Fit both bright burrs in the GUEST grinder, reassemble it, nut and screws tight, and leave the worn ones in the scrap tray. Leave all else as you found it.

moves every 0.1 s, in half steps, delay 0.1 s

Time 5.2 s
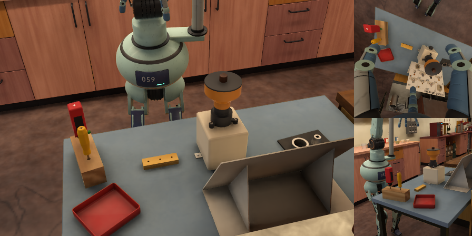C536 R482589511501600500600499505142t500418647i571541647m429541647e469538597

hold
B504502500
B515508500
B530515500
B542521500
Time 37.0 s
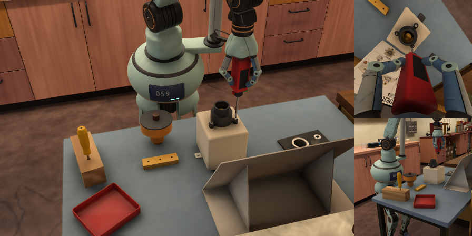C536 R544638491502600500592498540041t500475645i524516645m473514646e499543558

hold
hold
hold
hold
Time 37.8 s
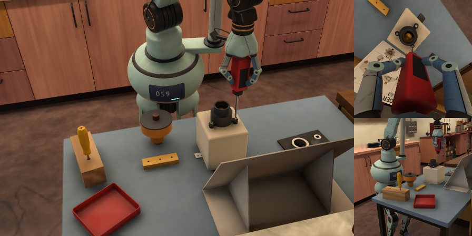C536 R544635490502600501592498540041t500474645i524515645m473514646e498543558

R456492458
R437498467498500499500i467481479m537479477
R431498493
R434500517
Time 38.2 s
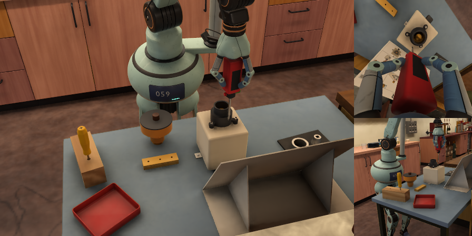C536 R534634482503600500592497540041t500474645i524515645m473514646e495543557

R454508523
R474516519
R490512510
hold
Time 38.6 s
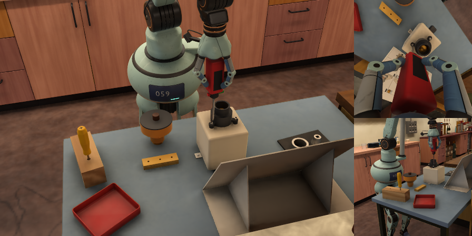C536 R525636486503600500592498540041t500474645i524516645m473514646e492541561

hold
hold
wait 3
R500502500
R500510500
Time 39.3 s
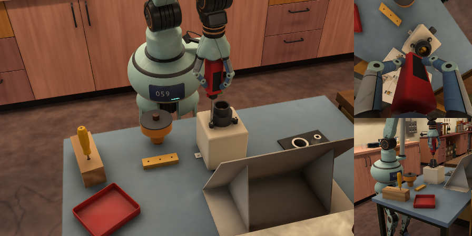C536 R525636486502600500592498540041t500474645i524516645m473514646e492541561

R500518500
R500522500
R502518501
hold
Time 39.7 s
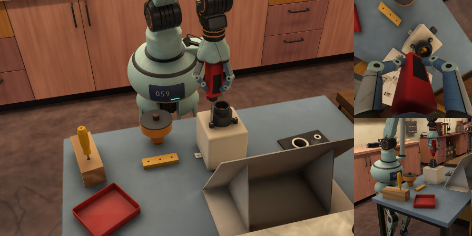C536 R525639486503600500592498540041t500475645i523516645m472514646e493541560

hold
hold
hold
hold
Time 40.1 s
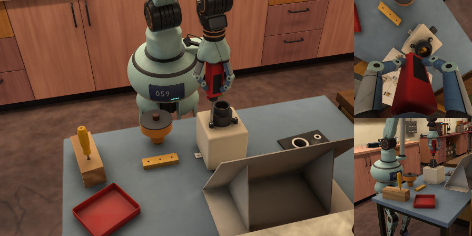C536 R525639486503600499592498540040t500475645i523516645m472514646e493541560

hold
R498516499
R498514499
R500512500
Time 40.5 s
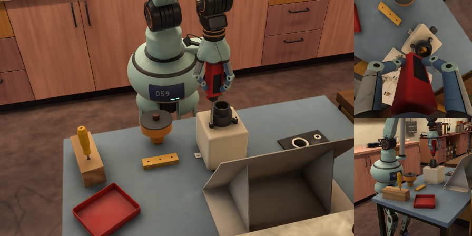C536 R525639486503600499592498540040t500475645i523516645m472514646e492541560

R500510500
hold
hold
R500510500
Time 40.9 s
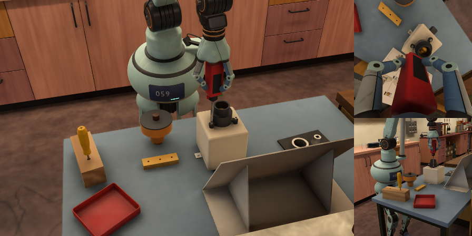C536 R525638486502600500592498540041t500475645i523516645m472514646e492541560

hold
R500510500
hold
hold
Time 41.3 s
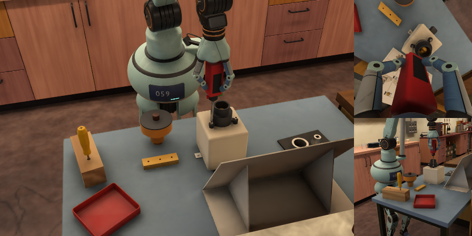C536 R525638486502600500592498540041t500475645i523516645m472514646e492541560

hold
hold
hold
hold
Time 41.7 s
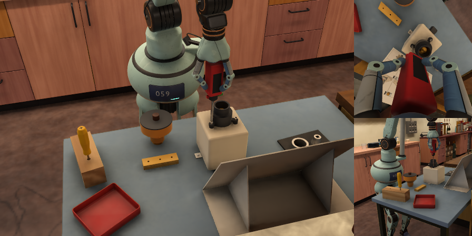C536 R525638486503600500592498540041t500475645i523516645m472514646e492541560

R500510500
hold
hold
hold
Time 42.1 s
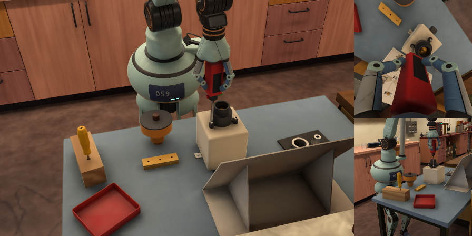C536 R525638486502600500592498540041t500475645i523516645m472514646e492541560

hold
hold
R500492500
R494476501
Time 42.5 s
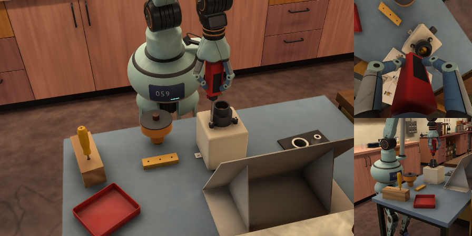C536 R525638486502600500592498540041t500475645i523516645m472514646e492541560

R472466502
R443468504
R419486506500498500500
R405504505
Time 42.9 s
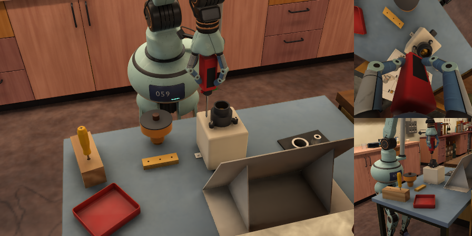C536 R516632486503600500592498540041t500474645i524516645m472514646e489539565

R398514505
R398516505
R397516507
R398516505499498502500
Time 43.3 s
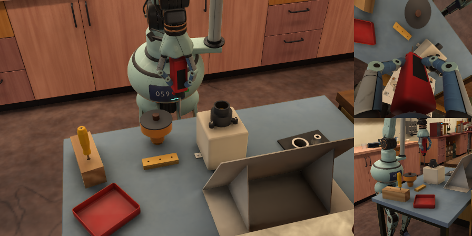C536 R494635487503600500591497541041t500474645i524516645m472514646e485538567

R398518505
R398518505
R398516505
R398516505
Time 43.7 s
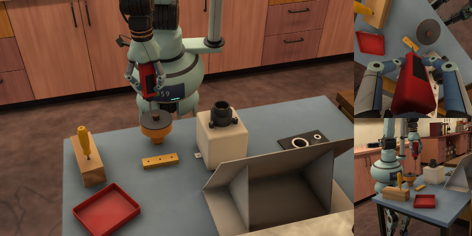C536 R471640487503600500591497542041t500474645i524516645m472514646e481539565

R398516505502498501500
R398516505
R396516504
R398518505499500502500
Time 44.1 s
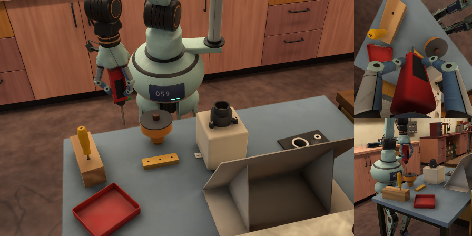C536 R448643488503600500590497543041t500474645i524516645m472514646e475541559

R398518505499498502500
R400520505
R406530504
R419540503
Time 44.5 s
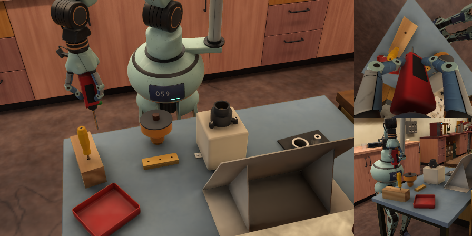C536 R426648489504600500590497543041t500474645i524516645m472514646e465546553

R450542501
R482538502
R499522502
hold
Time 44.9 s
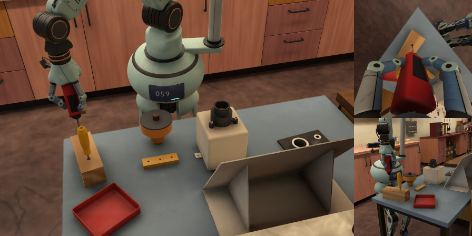C536 R417657489503600500590497543041t500474645i524516645m472514646e460549549

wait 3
R500498500
hold
hold
R500502500
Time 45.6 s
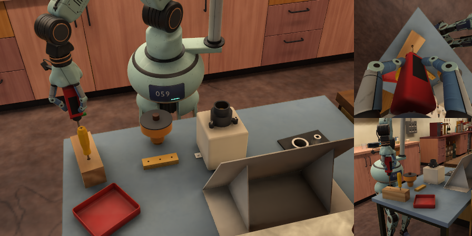C536 R417657489503600500590498543041t500474645i524516645m472514646e460549549

R501508498497500500500
R501510498
R500512500
R500522500
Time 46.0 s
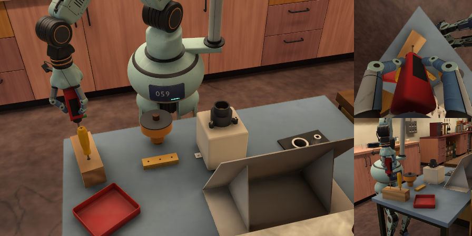C536 R417660489503600499590498543041t500474645i524516645m472514646e460550548

R500534500500498500500
R500546500
R500552500
R500546500
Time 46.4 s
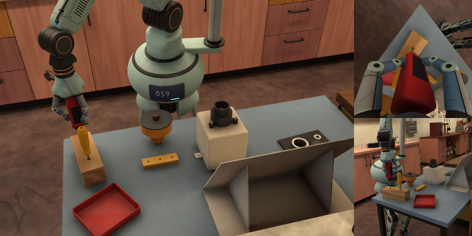C536 R417670489503600499590498544041t500474645i524516645m472514646e457553544

R502536501
R502524501
R500516500i467482480m537479477
hold
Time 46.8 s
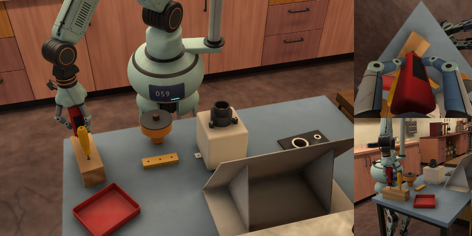C536 R417676489503600499590498544041t500474645i523516645m472514646e455556542

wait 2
R500500500t500521491i475485487m530484485
Rt500507498i491494497m511494497
Rt500499500i501500500m499500500
Rt500497500i502501500m498501500
Rt500496500i504502500m496502500
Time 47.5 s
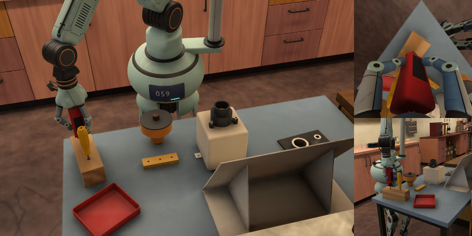C536 R417676489503600499590498544045t500472646i525517645m470514647e455556542

Rt500484500i513506500m490508499
Rt500485501i516507501m490508499
Ri510504501m494506500
Ri504501501m499502500
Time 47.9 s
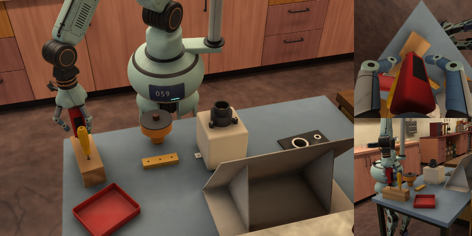C536 R417676489503600499590498544070t500458646i537522646m461521646e455556541

hold
hold
hold
R500480500t500503500i497498500m504498500
R500458500t500510498i487492497m513493497
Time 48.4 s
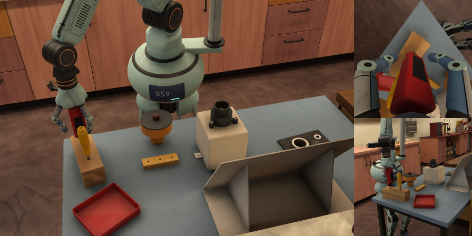C536 R417675489503600499590498544072t500456646i538522647m462522647e456555542

R500430500t500505499i493496499m507497499
R500410500t500499500i501501500m499501500
R502402501
R509408501501504498500t500496501
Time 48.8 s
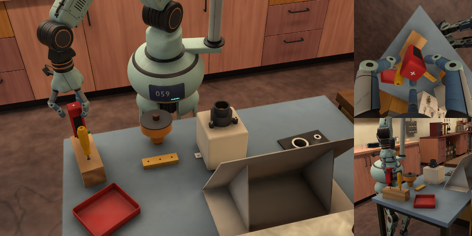C536 R417657489502600498590499544063t500460646i534520646m466520646e461549549

R537430500501508498500
R569458500502514501500
R592480502502516501500
R605492502500518500500
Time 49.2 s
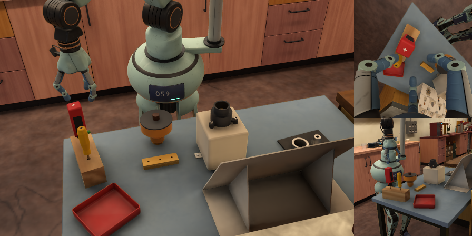C536 R430646490502600499593499536067t500458646i536521646m464521646e470543557

R608498501501520498500
R606500503501518498500
R605502502500518500500
R608502501501520498500
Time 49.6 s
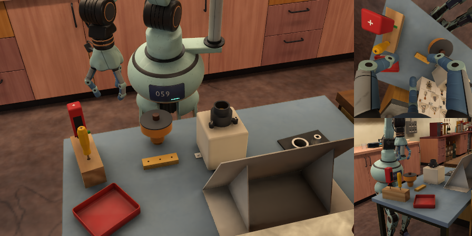C536 R454646490501600499598499522067t500458646i536521646m464521646e478540563

R609502502501520498500
R608500501501518498500
R605500502501518498500
R606502503501518498500
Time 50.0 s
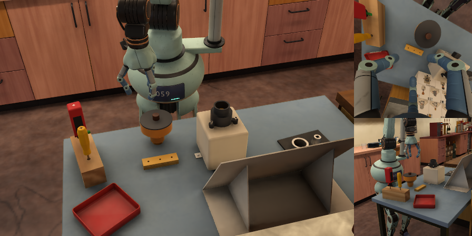C536 R478646491500600500600500507067t500458646i536521646m464521646e483538567

R608502501500518500500
R609500499500520500500
R610500501500520497500
R608502501500518497500
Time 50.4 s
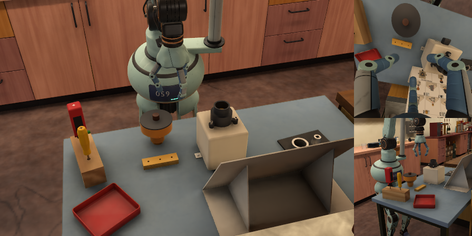C536 R501646492500600499600500493067t500458646i536521646m464521646e487538566

R608502501501518498500
R606504500501518498500
R602514499501518498500
R592524499501518498500
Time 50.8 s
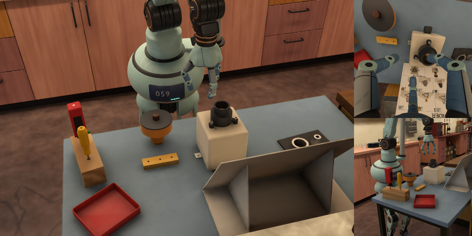C536 R525647493499600500598501479067t500458646i536521646m464521646e493540561

R559534500500514497500
R527536500498508499500
R507524500
hold
